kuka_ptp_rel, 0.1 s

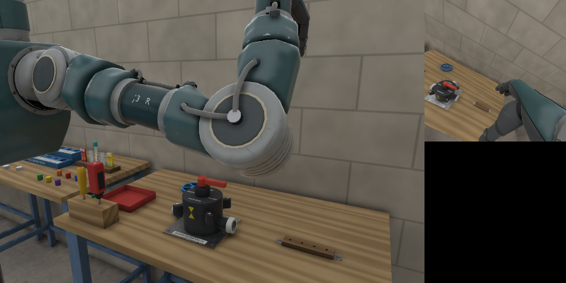R joints -16 77 75 111 96 -109 19, 324 -435 556, 5 17 -98, 100 -5 4, 96, tips 15 -12 123, 21 106 124, 4 106 125, -13 107 122, -28 104 102. Torso joints 841. Base. Camera -266 -640 538, 84 49 -24, 50 -87 -1

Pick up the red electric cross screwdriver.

PTP_REL {A1 2.71, A2 -2.19, A3 -3.71, A4 0.19, A5 -0.66, A6 1.26, A7 0.37}
